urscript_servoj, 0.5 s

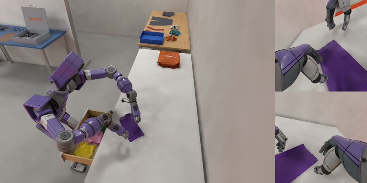R joints 120 35 -105 109 -144 68 -64, 593 -54 888, 21 28 -94, 94 -33 11, 48, tips 15 15 124, 21 78 125, 4 78 125, -13 79 122. L joints 123 38 -111 78 110 -36 -19, 624 121 859, -2 -2 -100, -65 76 0, 46, tips 15 -17 124, 21 -77 126, 4 -77 125, -13 -78 122. Torso joints 373. Base. Camera 869 -733 1956, -19 73 -66, 96 27 2
servoj([2.0946, 0.6110, -1.8258, 1.9014, -2.5216, 1.1850, -1.1207]) # right
rq_move(129) # right
set_thumb([0.015, 0.015, 0.124]) # right
set_index([0.021, 0.078, 0.125]) # right
set_middle([0.004, 0.078, 0.125]) # right
set_ring([-0.013, 0.079, 0.122]) # right
servoj([2.1546, 0.6636, -1.9334, 1.3590, 1.9242, -0.6350, -0.3258]) # left
rq_move(133) # left
set_thumb([0.015, -0.017, 0.124]) # left
set_index([0.021, -0.077, 0.126]) # left
set_middle([0.004, -0.077, 0.125]) # left
set_ring([-0.013, -0.078, 0.122]) # left
set_torso([0.373])
set_base([0.000, 0.000, 0.0000])

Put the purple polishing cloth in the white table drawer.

servoj([2.0770, 0.5191, -1.7973, 1.9425, -2.4772, 1.4318, -0.9420]) # right
rq_move(128) # right
set_thumb([0.015, 0.016, 0.124]) # right
set_index([0.021, 0.077, 0.125]) # right
set_middle([0.004, 0.077, 0.125]) # right
servoj([2.1130, 0.6214, -1.9319, 1.3132, 1.8993, -0.5983, -0.3268]) # left
rq_move(134) # left
set_base([0.000, 0.000, -0.0001])
